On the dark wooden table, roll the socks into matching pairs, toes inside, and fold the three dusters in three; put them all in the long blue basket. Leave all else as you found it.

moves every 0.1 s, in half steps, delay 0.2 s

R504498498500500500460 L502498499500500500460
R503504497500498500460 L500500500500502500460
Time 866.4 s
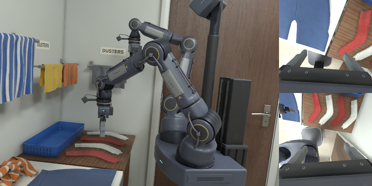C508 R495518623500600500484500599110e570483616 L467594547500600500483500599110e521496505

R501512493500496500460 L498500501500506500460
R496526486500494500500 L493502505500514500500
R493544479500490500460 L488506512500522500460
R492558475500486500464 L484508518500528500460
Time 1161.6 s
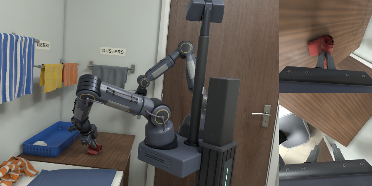C508 R507596648490599514444483581040e572487644 L452631603530579554521440577006e456537513

L503500497498502501500
hold
hold
hold
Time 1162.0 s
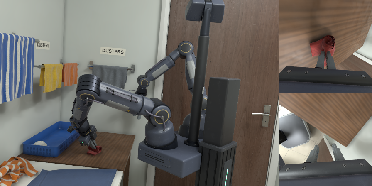C508 R507596648490599514444483581040e572487644 L452632602531580552523441577006e456537513

hold
L503498501
L503498503
hold
L503498501
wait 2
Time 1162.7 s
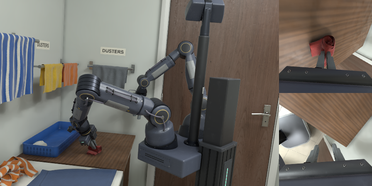C508 R507596648490599514444483581040e572487644 L452632602531580552523441577006e456537514

L499500494492498506540
L499504487482498510540
L499504483475498513540
L499504483473498514540
L497500482474496515537
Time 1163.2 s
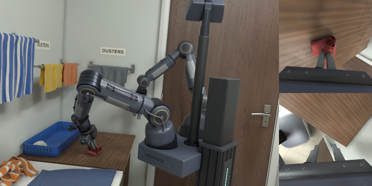C508 R507596648490599514444483581040e572487644 L452633600526586544525450583017e457531519

L497496484475494517500
L498484486477490517500
L501474493482488514500
L504468498488490514500
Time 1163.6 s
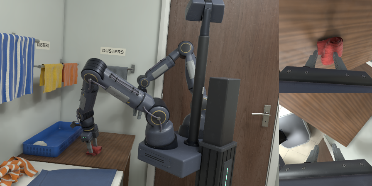C508 R507596648490599514444483581040e572487644 L451633597516594530526467591050e458522528

L505468502490492513500
L503478503
hold
L502500499
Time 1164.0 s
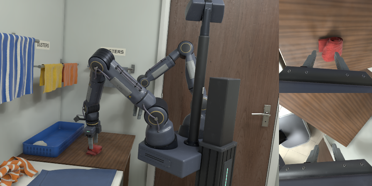C508 R507596648490599514444483581040e572487644 L451627597505597522522477595054e465509537

hold
hold
hold
L503506501502498499500
L502514504504496498500
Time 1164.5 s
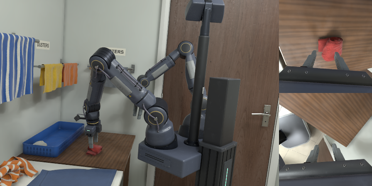C508 R507596648490599514444483581040e572487644 L451627597505597522522477595054e465509537

L502524506504494498500
L502528506504494500500e482524503
L503530503504498500500e479526502
L502530499
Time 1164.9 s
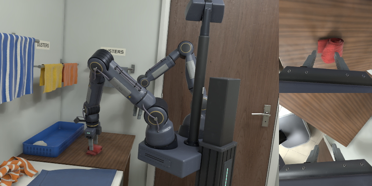C508 R507596648490599514444483581040e572487644 L451631598505597525519475595054e462513537

L502526499502500499500
L503520501
L503510501
hold
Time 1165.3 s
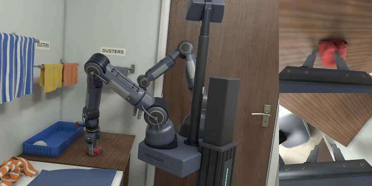C508 R507596648490599514444483581040e572487644 L451637598506596526518473595054e460516538

hold
L502498499
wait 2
L502500499
L503502501
L503504501
hold
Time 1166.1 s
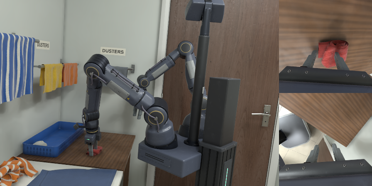C508 R507596648490599514444483581040e572487644 L451638598505596527518473594054e459517539

L503502501
hold
L503502501
hold
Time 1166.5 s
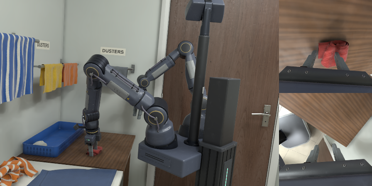C508 R507596648490599514444483581040e572487644 L451638598505596527518473594054e459517539

hold
hold
L503502501
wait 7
L503500501502500499460
L502500506502500499460
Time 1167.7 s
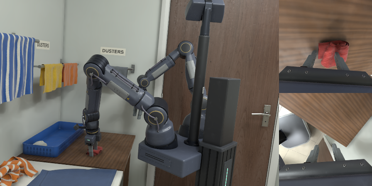C508 R507596648490599514444483581040e572487644 L451639598505596526518473595054e459518540

L505502511500500500460
L505502517
L507500521501500502460
L505498517500500500462
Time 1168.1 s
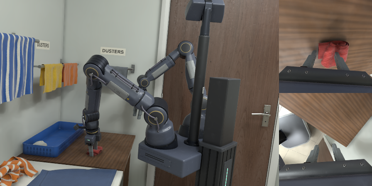C508 R507596648490599514444483581040e572487644 L451639600505596526518473595045e458518541

L505500513
L504502509
hold
L503502503
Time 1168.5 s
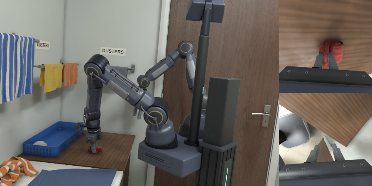C508 R507596648490599514444483581040e572487644 L452638603505596527518473594015e458518543

hold
hold
hold
hold
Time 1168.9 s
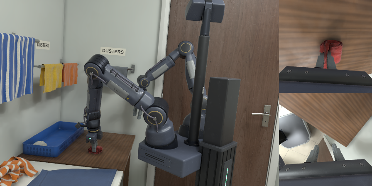C508 R507596648490599514444483581040e572487644 L452638604505596527518473594008e458517544

L502492499502500499500
L502486499
L500472500504500500500
L498458501506498499500
L498450501506492499500
L497450499506484499500
